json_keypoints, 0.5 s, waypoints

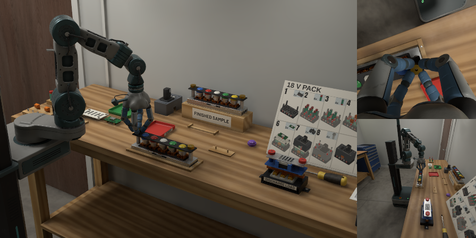R 321 -310 91, 0 0 -100, 90 44 0, 19, tips 0 -19 157, 19 0 157, 0 19 156, -19 0 157. Base. Camera -1007 -1400 875, 76 51 -40, 56 -83 0
{"arm": {"points": [320.0, -309.3, 211.3, 303.2, -318.0, 91.2, 337.9, -301.1, 91.4], "thumb": [0.0, -18.7, 156.8], "index": [18.7, 0.0, 156.8], "middle": [0.0, 18.8, 156.4], "ring": [-18.8, 0.0, 157.3]}, "base": [0.0, 0.0, 0.000]}

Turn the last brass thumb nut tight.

{"arm": {"points": [320.5, -309.0, 211.2, 311.2, -302.4, 91.2, 329.9, -316.9, 91.3], "thumb": [0.0, -8.4, 151.9], "index": [2.4, 0.0, 148.4], "middle": [0.0, 3.6, 148.3], "ring": [-1.1, 0.0, 148.4]}, "base": [0.0, 0.0, -0.001]}
